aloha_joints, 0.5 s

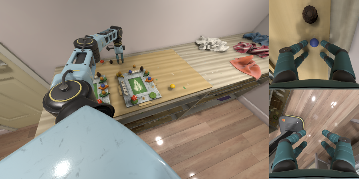R joints 102 105 -90 132 -85 100 -74, 308 -398 970, 0 0 -100, 19 -98 0, 40, tips 18 -28 131, 19 28 131, -19 28 131, -19 -28 131. L joints 84 64 -91 40 93 -84 -148, 478 623 873, 0 0 -100, 55 84 0, 32, tips 18 24 131, 19 -24 131, -19 -24 131, -19 24 131. Torso joints 654. Base. Head 46 53. Camera 104 54 1345, 41 43 -80, 72 -69 0
[1.465, 1.118, -1.594, 0.690, 1.630, -1.459, -2.584, 0.29, 0.018, 0.024, 0.131, 0.019, -0.024, 0.131, -0.019, -0.024, 0.131, -0.019, 0.024, 0.131, 1.777, 1.838, -1.572, 2.299, -1.480, 1.750, -1.289, 0.36, 0.018, -0.028, 0.131, 0.019, 0.028, 0.131, -0.019, 0.028, 0.131, -0.019, -0.028, 0.131, 0.654, 0.000, 0.000, 0.000, 0.804, 0.929]

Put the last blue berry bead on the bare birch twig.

[1.466, 1.119, -1.594, 0.690, 1.629, -1.459, -2.584, 0.12, 0.018, 0.014, 0.130, 0.019, -0.012, 0.129, -0.019, -0.012, 0.129, -0.019, 0.012, 0.129, 1.777, 1.838, -1.572, 2.299, -1.480, 1.750, -1.288, 0.36, 0.018, -0.028, 0.131, 0.019, 0.028, 0.131, -0.019, 0.028, 0.131, -0.019, -0.028, 0.131, 0.654, 0.000, 0.000, 0.000, 0.802, 0.929]
